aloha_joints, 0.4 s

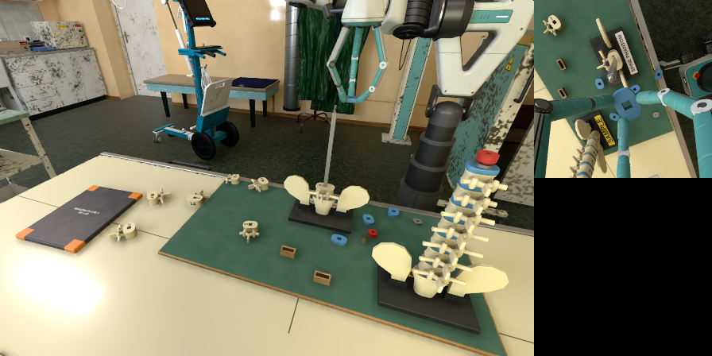R joints 120 64 -109 93 -76 97 81, 498 -338 1099, -3 2 -100, -61 80 3, 29, tips 0 -19 199, 21 13 200, -17 11 199. Torso joints 369. Base. Camera 1145 -315 1253, -80 -29 -52, -34 94 -1
[2.098, 1.110, -1.894, 1.621, -1.326, 1.700, 1.411, 0.17, 0.000, -0.019, 0.199, 0.021, 0.013, 0.200, -0.017, 0.011, 0.199, 0.369, 0.000, 0.000, 0.000]

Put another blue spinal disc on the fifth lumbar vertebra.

[2.103, 1.110, -1.894, 1.587, -1.335, 1.721, 1.410, 0.08, 0.001, -0.013, 0.197, 0.003, 0.003, 0.194, -0.005, 0.008, 0.196, 0.369, 0.000, 0.000, 0.000]
